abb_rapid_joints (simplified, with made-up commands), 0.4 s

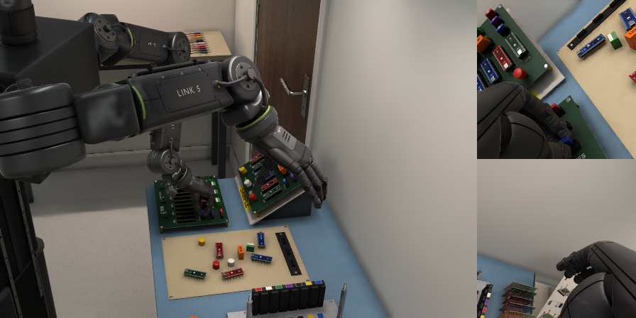R joints 122 34 -112 104 79 -67 73, 559 -102 503, 0 0 -100, 100 0 0, 81, tips 13 -10 103, 18 89 104, 3 90 105, -11 90 102, -24 88 86. L joints 38 69 -117 108 -22 -61 139, 274 371 44, 4 2 -100, -89 -45 -4, 0, tips 11 -33 105, 19 -45 105, 3 -45 104, -8 -36 47, -19 -35 43. Torso joints 922. Base. Camera 640 -829 1020, -19 82 -54, 97 24 3
T_ROB_R: MoveAbsJ [121.8,33.9,-112.2,103.8,79.1,-66.9,72.9], v10, fine, tool0;
T_ROB_R: g_MoveTo 80.6;
T_ROB_R: Set_thumb [12.5,-10.4,103.3];
T_ROB_R: Set_index [17.7,89.0,104.3];
T_ROB_R: Set_middle [3.3,89.6,105.3];
T_ROB_R: Set_ring [-10.5,89.9,102.2];
T_ROB_R: Set_little [-23.7,87.8,85.8];
T_ROB_L: MoveAbsJ [38.3,68.9,-117.0,108.3,-22.1,-60.5,139.1], v10, fine, tool0;
T_ROB_L: g_MoveTo 0.0;
T_ROB_L: Set_thumb [10.6,-33.1,104.7];
T_ROB_L: Set_index [19.0,-44.6,105.1];
T_ROB_L: Set_middle [3.2,-45.3,104.0];
T_ROB_L: Set_ring [-8.2,-35.9,47.1];
T_ROB_L: Set_little [-18.6,-35.0,42.7];
Set_torso [922.1];
Set_base [0.0,0.0,0.0];

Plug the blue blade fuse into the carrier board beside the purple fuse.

T_ROB_R: MoveAbsJ [121.8,33.7,-112.2,103.5,79.3,-67.0,72.8], v10, fine, tool0;
T_ROB_L: MoveAbsJ [37.9,68.0,-117.0,106.7,-22.3,-59.8,139.9], v20, fine, tool0;
T_ROB_L: Set_thumb [14.8,-55.8,94.7];
T_ROB_L: Set_index [16.8,-32.7,99.5];
T_ROB_L: Set_middle [4.1,-36.2,99.8];
T_ROB_L: Set_ring [-8.2,-36.0,47.0];
T_ROB_L: Set_little [-18.3,-35.1,42.6];
